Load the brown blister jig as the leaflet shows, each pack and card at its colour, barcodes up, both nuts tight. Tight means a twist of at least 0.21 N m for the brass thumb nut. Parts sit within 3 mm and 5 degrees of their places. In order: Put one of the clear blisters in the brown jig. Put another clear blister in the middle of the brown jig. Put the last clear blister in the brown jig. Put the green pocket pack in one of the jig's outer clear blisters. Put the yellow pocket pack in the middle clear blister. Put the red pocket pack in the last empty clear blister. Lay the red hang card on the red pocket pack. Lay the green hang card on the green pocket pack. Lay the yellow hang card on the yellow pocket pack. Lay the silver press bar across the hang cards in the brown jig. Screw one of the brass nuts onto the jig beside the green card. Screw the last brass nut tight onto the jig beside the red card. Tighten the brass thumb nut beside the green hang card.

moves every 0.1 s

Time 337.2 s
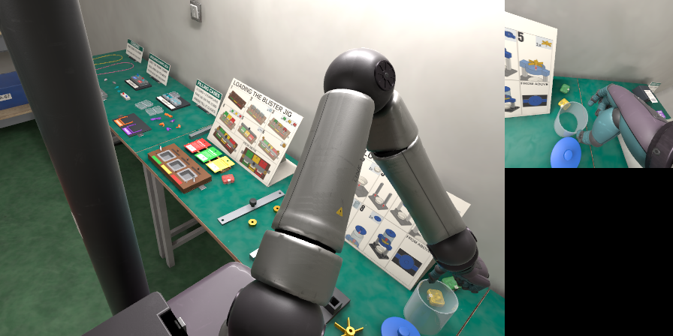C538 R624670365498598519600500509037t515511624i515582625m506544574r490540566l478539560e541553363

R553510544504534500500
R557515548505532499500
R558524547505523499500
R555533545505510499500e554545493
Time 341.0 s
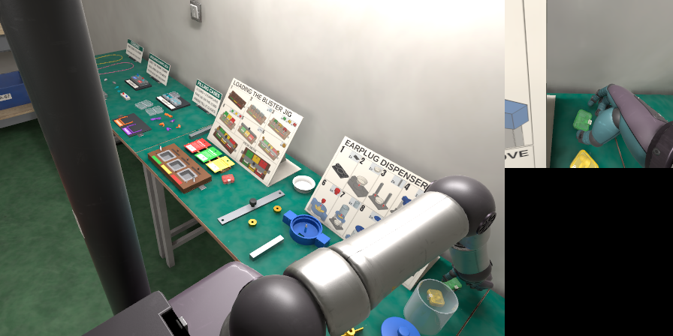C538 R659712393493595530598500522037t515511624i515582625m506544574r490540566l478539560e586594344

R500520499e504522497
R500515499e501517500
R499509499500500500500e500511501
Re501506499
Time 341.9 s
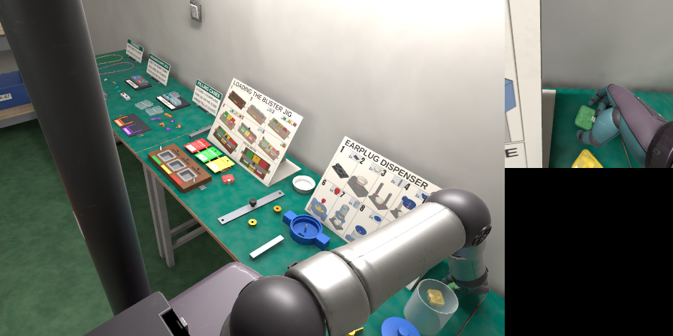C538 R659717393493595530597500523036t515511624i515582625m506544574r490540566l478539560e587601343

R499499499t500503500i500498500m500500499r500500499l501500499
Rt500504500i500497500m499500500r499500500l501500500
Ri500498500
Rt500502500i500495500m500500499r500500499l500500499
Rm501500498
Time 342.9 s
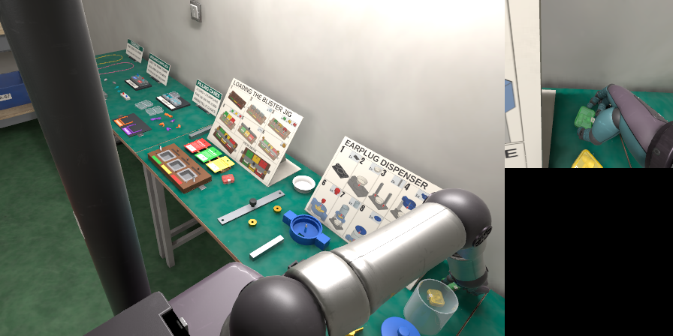C538 R659717393493595530597500523028t515516625i515575626m506544571r490540564l479540558e587601343

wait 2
R499491499
R498482499e500483497
R497466498500499500500e501469494
R492455496500498500500e498456493
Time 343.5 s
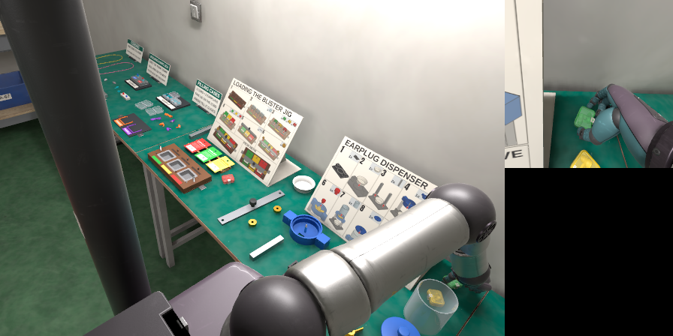C538 R659713393493595530597500523028t515516625i515575626m506544571r490540564l479540558e587596343

R484442493500496500500e490441496
R473435489500495500500e481431500
R458436483500494500500e468427508
R446442477500493501500e460430510
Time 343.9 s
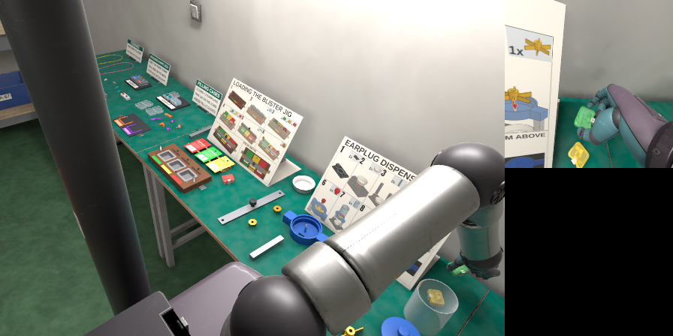C538 R652693391492595530596500528028t515516625i515575626m506544571r490540564l479540558e581575343

R435453473500493501500e454439513
R429463470500493501500
R424475468500493500500
R422483467500492500500
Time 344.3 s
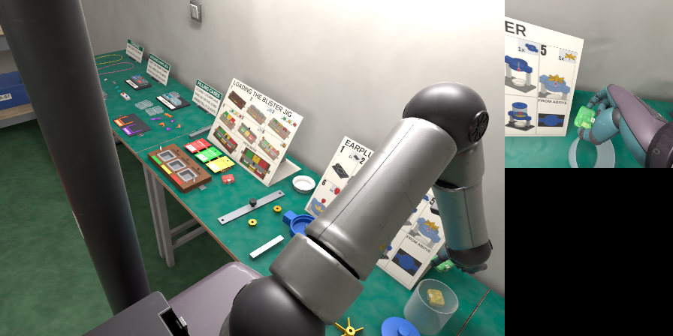C538 R630680383489595529594500535028t515516625i515575626m506544571r490540564l479540558e566556348

R421490467500492500500
R420494467500492501500e466479508
R419498468500492501500e468485510
R419499470500492501500e469489511
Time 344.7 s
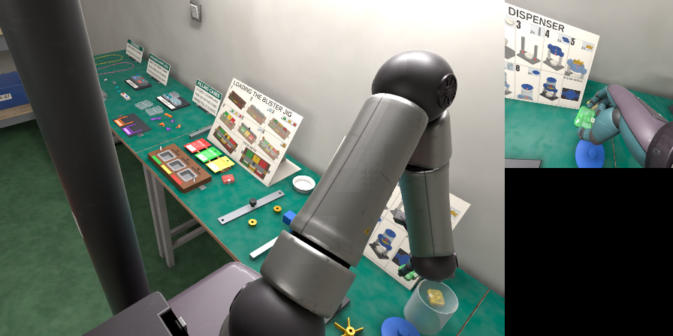C538 R604677373487595528590500543028t515516625i515575626m506544571r490540564l479540558e553548352

R418500473500492500500
R418500477500492500500
R417500484500492500500
R417500494500492501500e460499517
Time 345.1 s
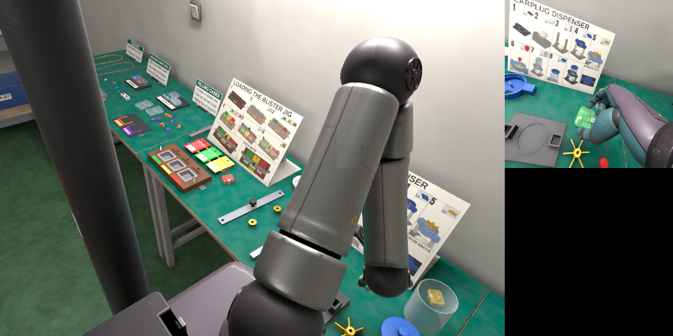C538 R577677366485595527586499551028t515516625i515575626m506544571r490540564l479540558e543546356

R423500513499492501500e450497516
R431501532499492501500e443496514
R447506550500493500500e448499512
R460514559500494500500e458508514
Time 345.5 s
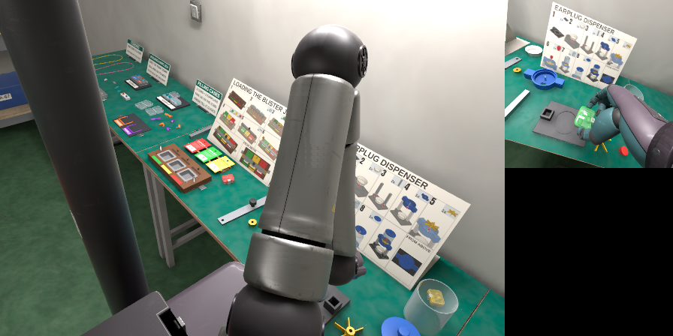C538 R554678375482595525581500558028t515516625i515575626m506544571r490540564l479540558e526546362

R473525555500495501500e472522521
R482535544500495501500e483534527
R489539528e493541529
R494538516501497500500
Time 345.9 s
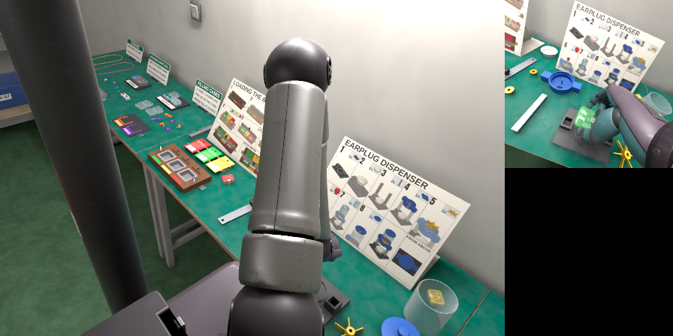C538 R547688391480595523578501563028t515516625i515575626m506544571r490540564l479540558e519554370

R497531506
R498523502
R499514500500499500500
hold
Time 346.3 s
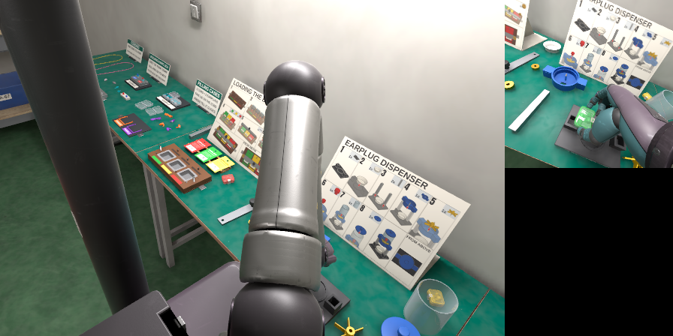C538 R546697393480595524577501564028t515516625i515575626m506544571r490540564l479540558e520564375

hold
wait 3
R501499498
R502499498
hold
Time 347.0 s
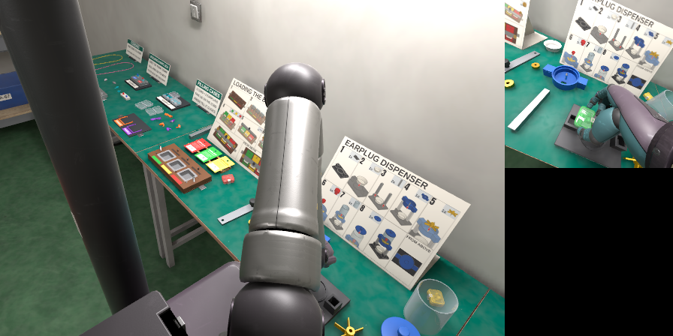C538 R546697393480595523577501564028t515516625i515575626m506544571r490540564l479540558e521564376

hold
hold
B500501500
B500504500
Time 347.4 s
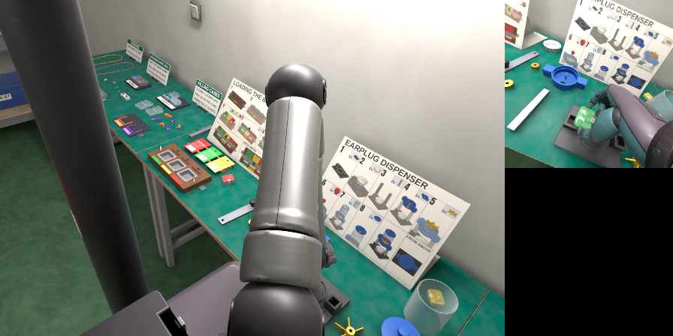C538 R546697393480595523577501564028t515516625i515575626m506544571r490540564l479540558e521564376

B500510500
B500518500
B500526501
B500533501
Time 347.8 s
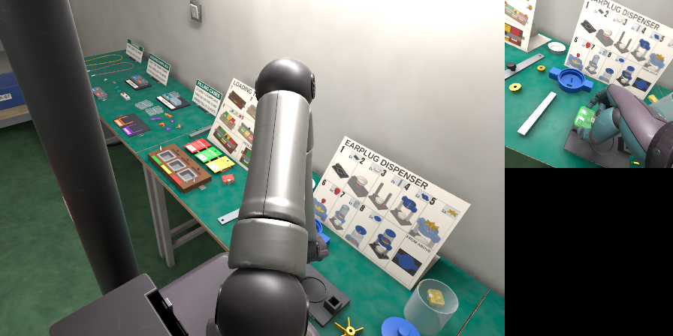C538 R541697400479595523576501564028t515516625i515575626m506544571r490540564l479540558e516564381

B500539501
B500545500
B500551501
B500556501
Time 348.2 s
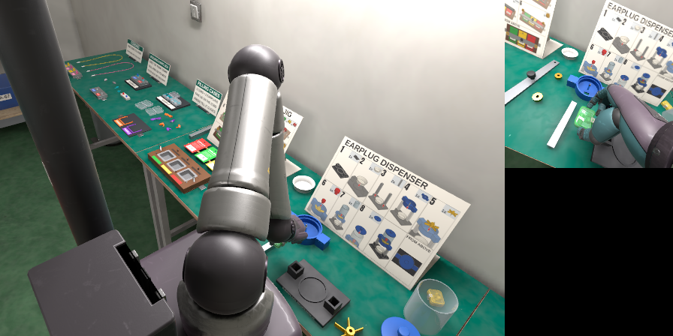C538 R528697415479595523576501565028t515516625i515575626m506544571r490540564l479540558e504564395

B500559501
B500563501
B500566501
B500568501
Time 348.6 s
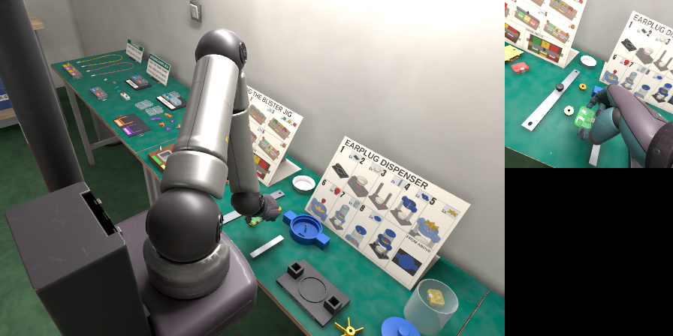C538 R510697436479595523576501565028t515516625i515575626m506544571r490540564l479540558e487564415

B499568501
B499569501
B500568501
B500567501
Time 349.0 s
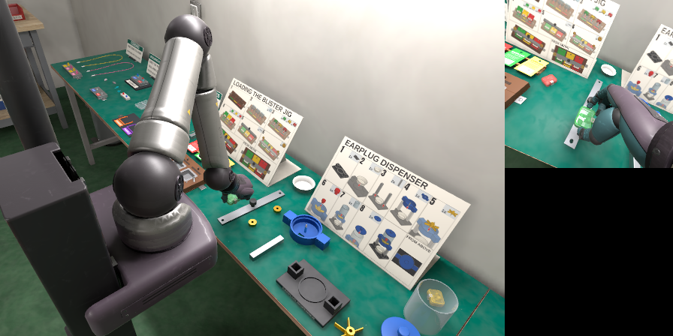C538 R490697458479595523576501565028t515516625i515575626m506544571r490540564l479540558e468564437

B500564501
B500562501
B500558501
B500553501
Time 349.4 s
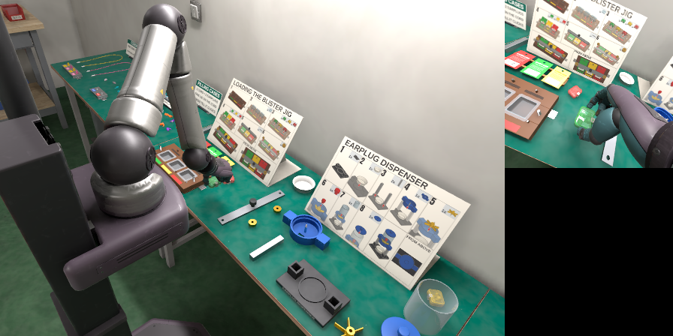C538 R473697478479595523576501565028t515516625i515575626m506544571r490540564l479540558e450564458

B500547501
B500542501
B500536501
B500529501
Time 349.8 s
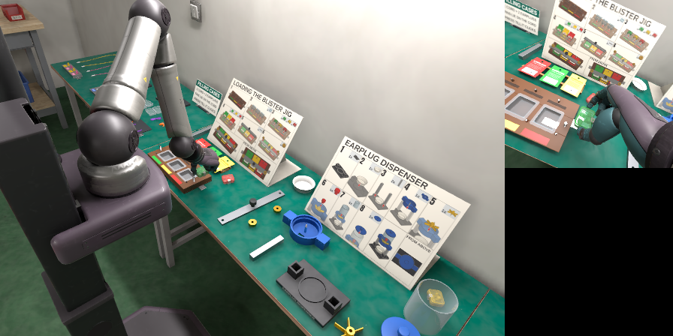C538 R462697491479595523576501566028t515516625i515575626m506544571r490540564l479540558e438564472

B500522500
B500515500
hold
hold
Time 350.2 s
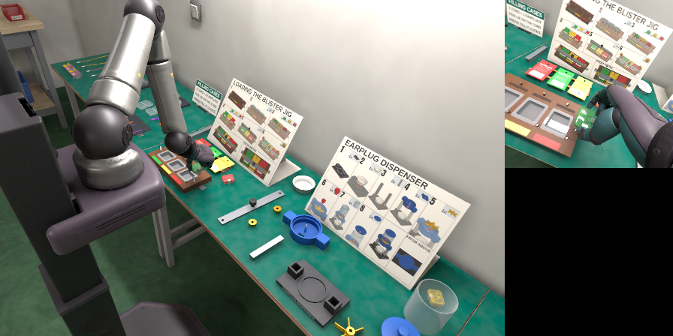C538 R458697495479595523576501566028t515516625i515575626m506544571r490540564l479540558e434564477

hold
hold
hold
hold
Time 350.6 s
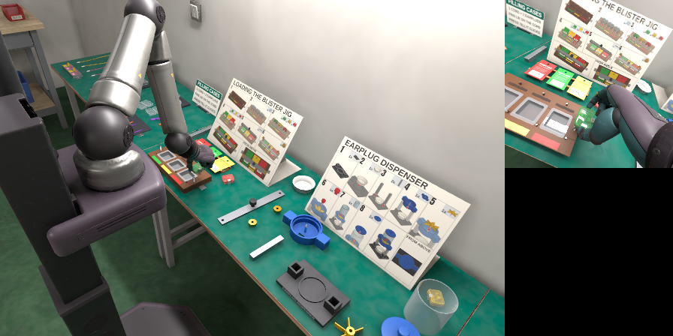C538 R459697495479595523576501566028t515516625i515575626m506544571r490540564l479540558e434564477

hold
hold
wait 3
R492499497500503500500
R482499496500507500500
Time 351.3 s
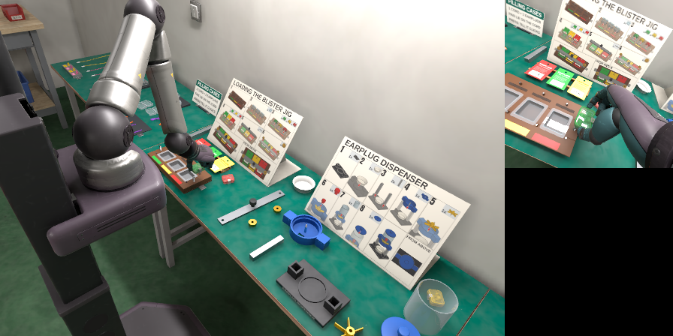C538 R458697495479595523576501565028t515516625i515575626m506544571r490540564l479540558e433564477

R467499494500514500500
R455499494500521500500
R448500494500526499500
R445500494500529499500
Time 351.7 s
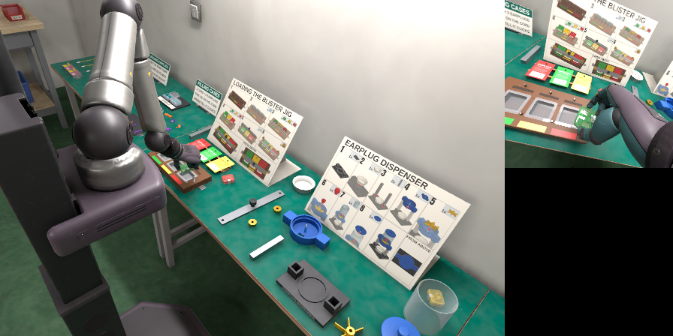C538 R446697494484595527587501549028t515516625i515575626m506544571r490540564l479540558e416564476

R446500495500529499500e409499470
R449499500501529500500
R453499505501527501500e445498473
R456500509501526501500e479496487
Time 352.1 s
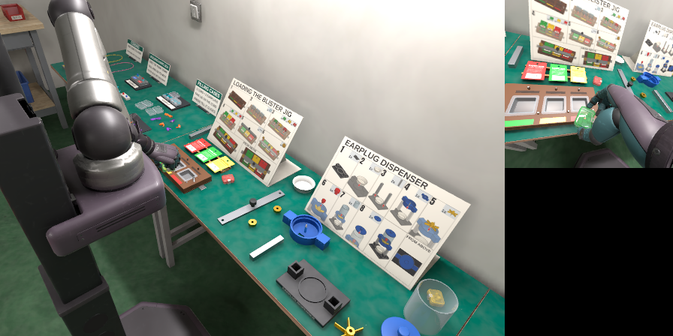C538 R430697495495595531598499519028t515516625i515575626m506544571r490540564l479540558e390563467

R459500516500528501500e509498504
R462501530500535500500
R468500546499541501500
R482501559498545501500
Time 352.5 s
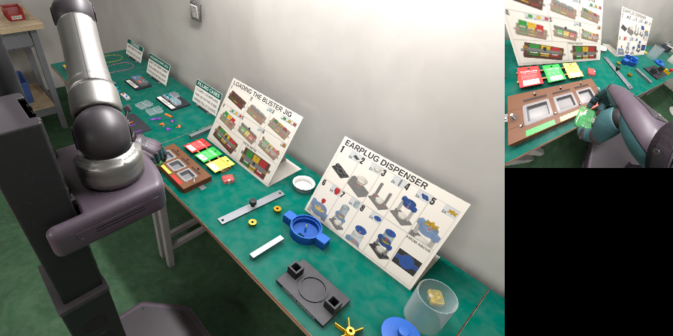C538 R418697504506594532599499483028t515516625i515575626m506544571r490540564l479540558e394564470

R496503565498545502500
R507508563499541501500
R510514556500534501500
R508520543501527501500
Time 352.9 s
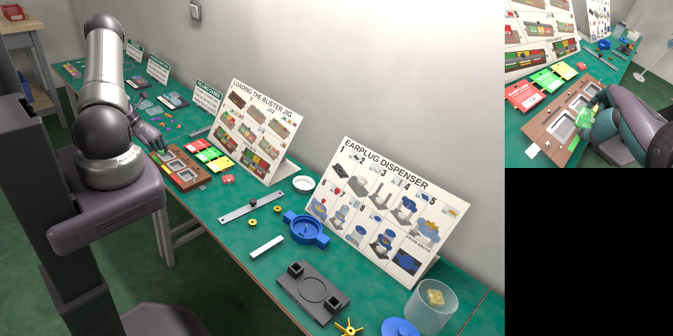C538 R419700525519595524580499440028t515516625i515575626m506544571r490540564l479540558e406580480

R506523530501520501500
R503522516501514500500
R502517507501509500500
hold
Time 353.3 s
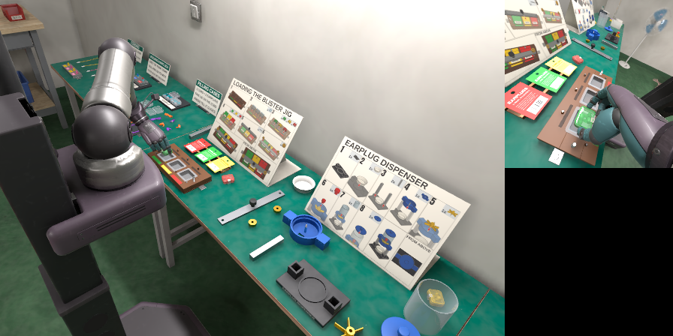C538 R420707533523595520566500425028t515516625i515575626m506544571r490540564l479540558e409595484

hold
hold
hold
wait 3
R499503499
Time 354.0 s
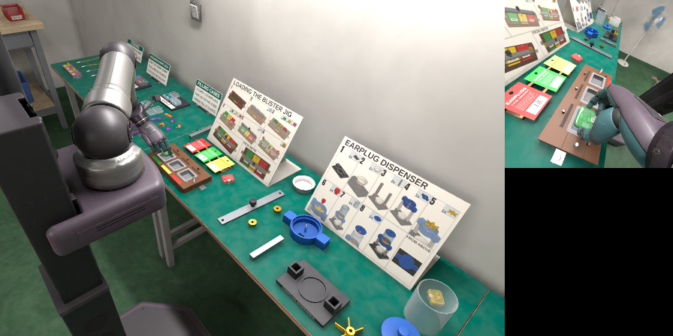C538 R421708533524595520565500424028t515516625i515575626m506544571r490540564l479540558e409596484

R499507499500499500500
R499510499
R499510499e496511499
R500508499e494510499
